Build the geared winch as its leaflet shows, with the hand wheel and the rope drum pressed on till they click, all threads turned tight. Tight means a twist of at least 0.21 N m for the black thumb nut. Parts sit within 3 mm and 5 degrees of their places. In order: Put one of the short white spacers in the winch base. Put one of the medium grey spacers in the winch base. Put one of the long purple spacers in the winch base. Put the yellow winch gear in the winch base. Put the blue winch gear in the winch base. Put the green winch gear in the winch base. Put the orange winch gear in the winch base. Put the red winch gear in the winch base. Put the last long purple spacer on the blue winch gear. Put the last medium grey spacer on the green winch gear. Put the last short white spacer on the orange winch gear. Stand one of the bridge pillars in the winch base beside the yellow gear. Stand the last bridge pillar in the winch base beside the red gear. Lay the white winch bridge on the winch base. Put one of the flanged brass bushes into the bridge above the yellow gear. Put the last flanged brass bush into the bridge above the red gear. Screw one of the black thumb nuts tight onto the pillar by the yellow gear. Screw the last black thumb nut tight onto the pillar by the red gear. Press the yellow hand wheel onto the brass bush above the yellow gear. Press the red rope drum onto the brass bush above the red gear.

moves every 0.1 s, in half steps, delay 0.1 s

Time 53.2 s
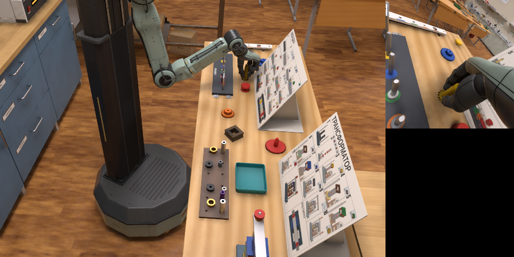C542 R567754642500600500580500559011t520541649i531572650m508570650r487549579e469732603

Rt500503499i500498499m500499499
Rt501509497i499496499m500498498r500500498
Rt501513496i499494498m500497497r500500496
Rt501511497
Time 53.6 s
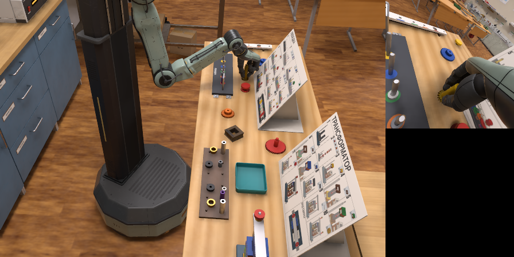C542 R567754642500600500580500559009t520542649i531571650m508569650r487549579e469732603

R496498503m500495498r500500497
R487480518r500500497
R476460536r500500497
R466446550t501511497r500501497
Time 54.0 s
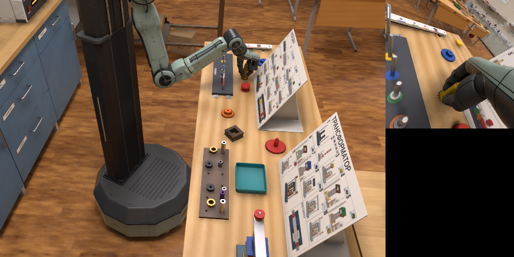C542 R566753643500600500581500559007t520543649i531570650m508568650r487549574e469732603

R459442559t501512496i499494498m500494497r500501497
R456442564t502513496i498493498r500501497
R456442564t502514495r500501497
R456444566i498492497
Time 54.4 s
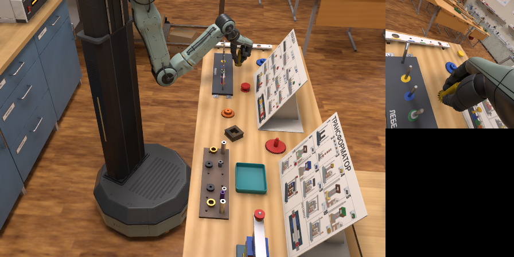C542 R556739658501600500581499559007t520543649i531570650m508568650r487550570e471732608

R456448566r500501498
R452460569
R454476566
R467506548
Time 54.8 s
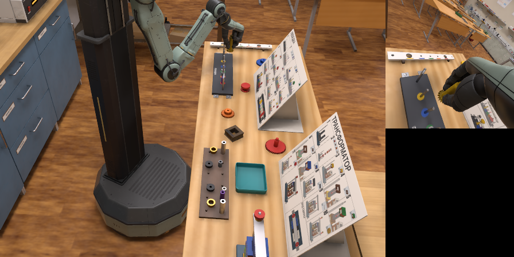C542 R547729671501600500581499559007t520544648i531570650m508568650r487551568e473731614

R482530525
R491526510t501511497i499493498m499495498r500501500
Rt501510497i499494498
Rt501509497m500496498
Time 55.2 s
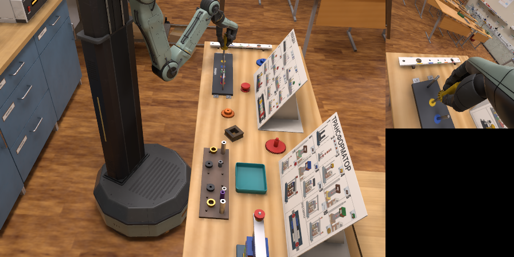C542 R542733678500600500581500559007t520543648i531570650m508568650r486552567e470731614

hold
R500502500
R502504498504500501500
R501508496507500503500
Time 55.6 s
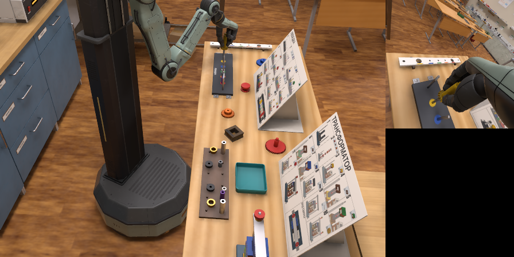C542 R542733678500600500580500559007t520543648i531570650m508568649r486552567e470731614

R501510496505500503500
R500510498
R500510500
R500510500
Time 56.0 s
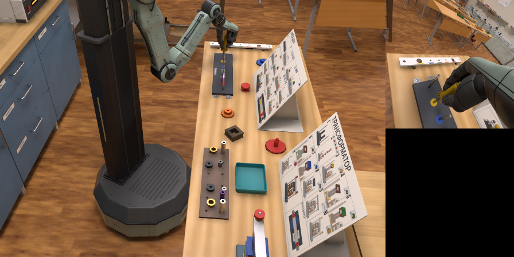C542 R542735677498600503580499559007t520543648i531570650m508568649r486552567e469732612

R500510500
R500510500
hold
hold
